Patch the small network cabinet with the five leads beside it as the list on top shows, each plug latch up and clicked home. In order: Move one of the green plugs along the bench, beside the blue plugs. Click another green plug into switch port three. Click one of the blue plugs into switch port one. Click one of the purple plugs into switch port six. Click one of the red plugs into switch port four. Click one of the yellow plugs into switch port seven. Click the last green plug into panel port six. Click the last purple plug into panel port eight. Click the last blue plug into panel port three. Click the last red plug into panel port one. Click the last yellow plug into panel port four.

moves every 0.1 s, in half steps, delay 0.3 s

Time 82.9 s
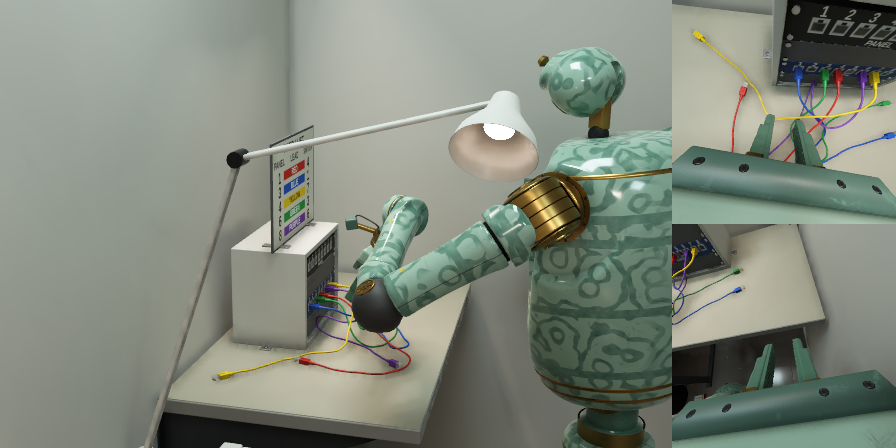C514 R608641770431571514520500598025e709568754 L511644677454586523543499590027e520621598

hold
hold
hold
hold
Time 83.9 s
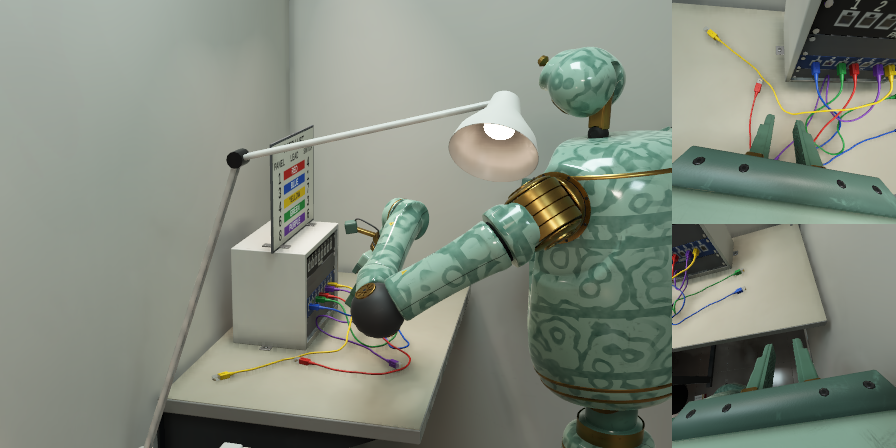C514 R602641770430571512517500598025e704568756 L508644670454586521543500591027e519620591

B520510538
B517508531
B511505521
B505502508
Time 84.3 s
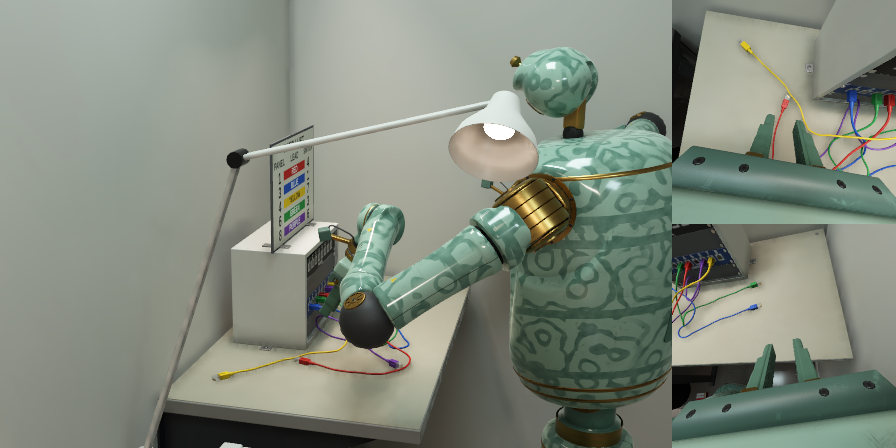C514 R576641766430571504505500600025e679568765 L494644656452586516531500595027e515620579

hold
hold
hold
hold
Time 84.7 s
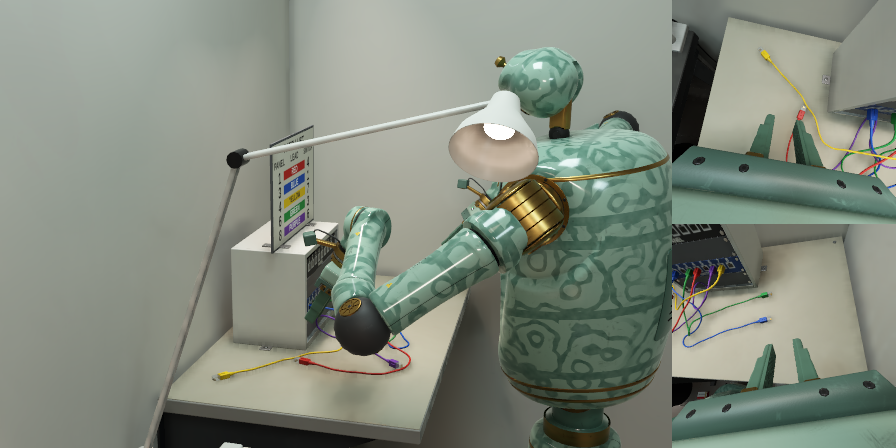C514 R568641765430571501502500600025e671568767 L491644651452586514528500596027e514620575

R489502501499506496500
R478504501499516491500
R463506504499526485500
R447508505497538478500
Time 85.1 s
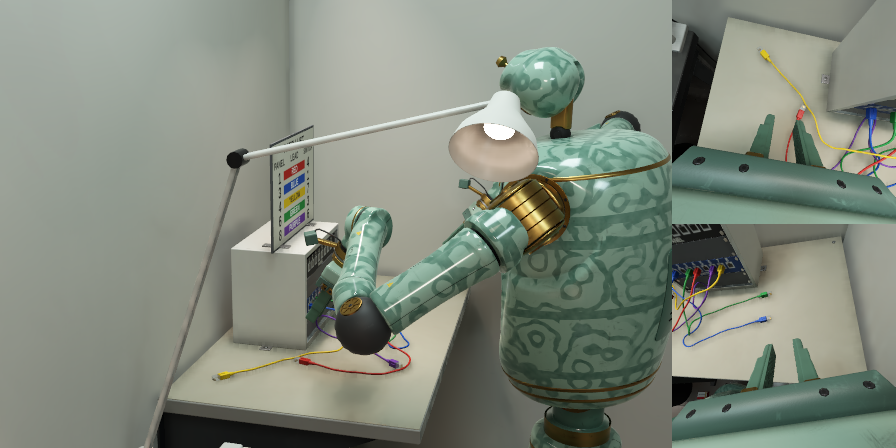C514 R567641765431572502504500600025e670569768 L491644651452586514528500596027e514620575

R433512505494548475500
R425512504491554471500
R423512501487556470500e347596509
R422510499484558471500e343560497
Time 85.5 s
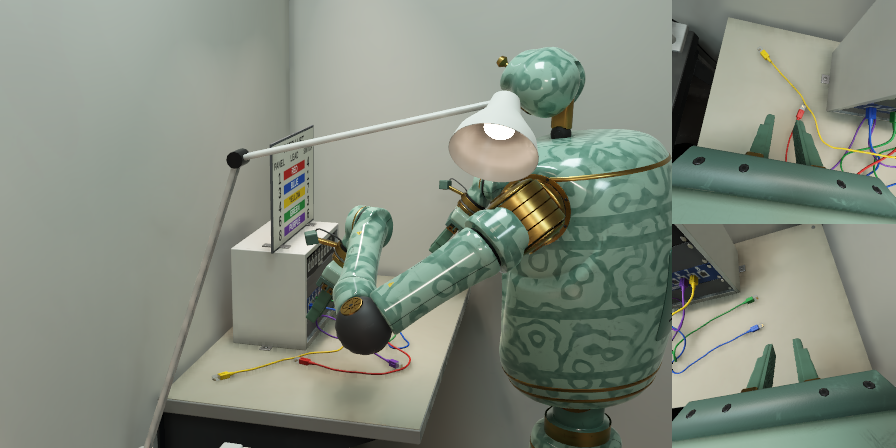C514 R556643766445582516531501595025e656587774 L491644651452586514528500596027e514620575

R427510496484556473500
R434510495481556475500
R439510494477556480500
R441508493474556483500
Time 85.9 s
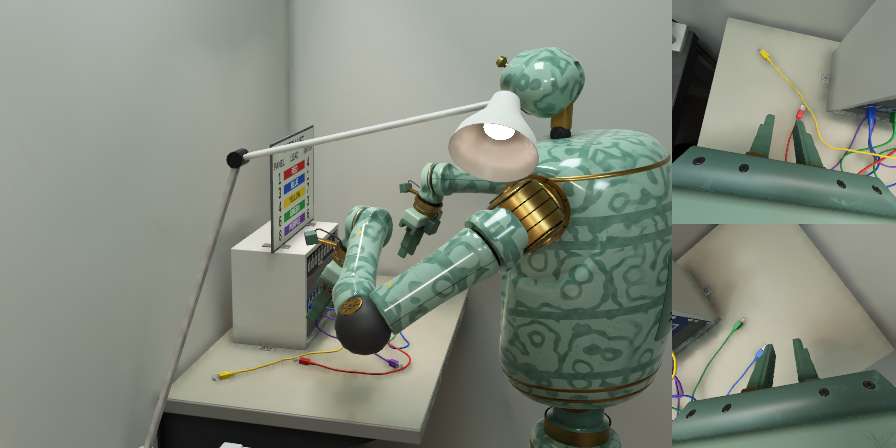C514 R539646766474594523568501573025e623602774 L491644651452586514528500596027e514620575

R440510490471556486500
R441512486472556488500
R445516481473552493500
R451522475476546496500
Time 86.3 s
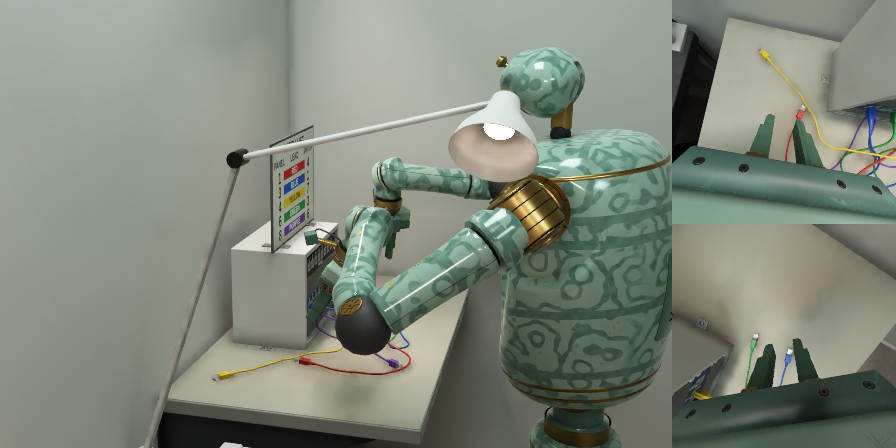C514 R525649764496600509592500538025e599601767 L491644651452586514528500596027e514620575

R462528474479536499500
R474528476487524502500
R489524483493514502500
R496518492
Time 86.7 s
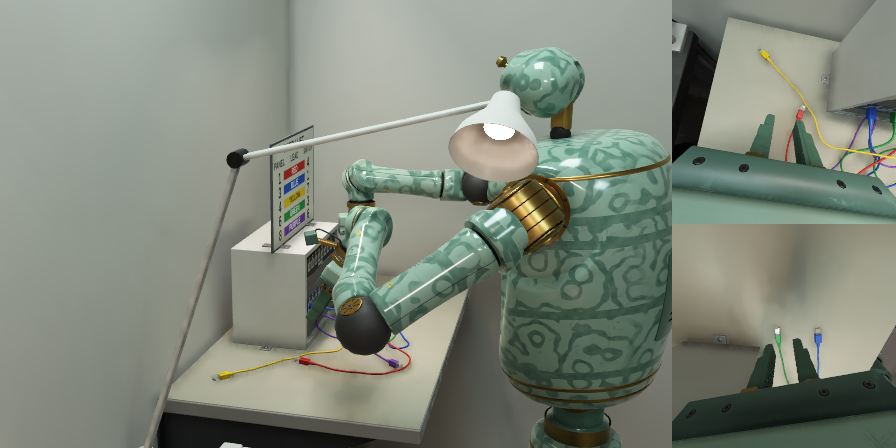C514 R514653759501599490600499504025e586601759 L491644651452586514528500596027e514620575

hold
hold
R503500499
hold
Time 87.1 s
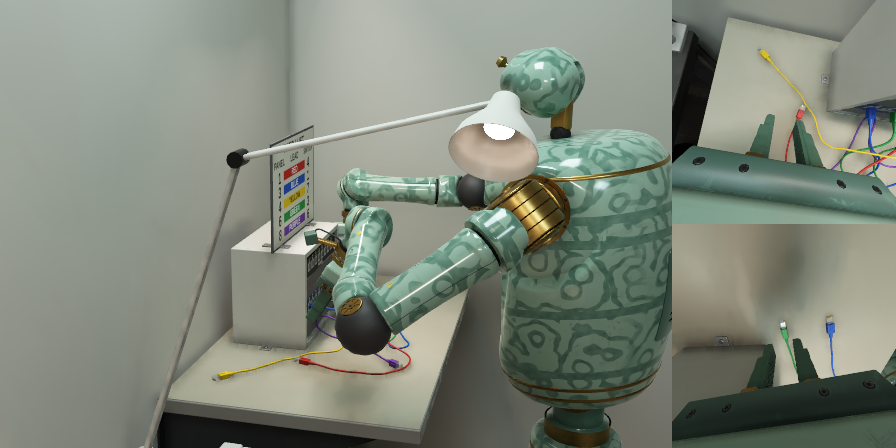C514 R513658757500599486600500498025e585603757 L491644651452586514528500596027e514620575

hold
R499510502
R501526504500502500500
R502544507
